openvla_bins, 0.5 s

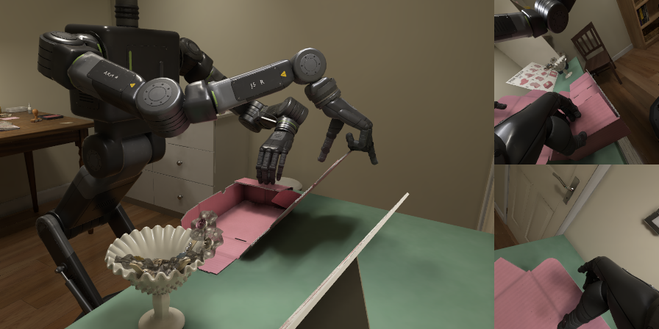R 226 -14 847, -1 96 29, 99 5 -13, 70, tips 15 -12 123, 15 102 125, 6 44 75, -10 40 66, -21 39 60. L 53 39 1058, -12 99 9, 42 -3 91, 29, tips 16 -27 123, 21 -70 125, 4 -71 125, -12 -66 122, -27 -68 109. Base. Camera 1209, 3 -96 -29

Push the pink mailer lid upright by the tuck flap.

118 125 133 128 128 128 186 128 128 128 128 128 128 128 128 128 128 128 128 128 128 128 128 128 128 128 128 128 91 128 128 128 128 128 128 128 128 128 128 128 128 128 128 128 128 128 128
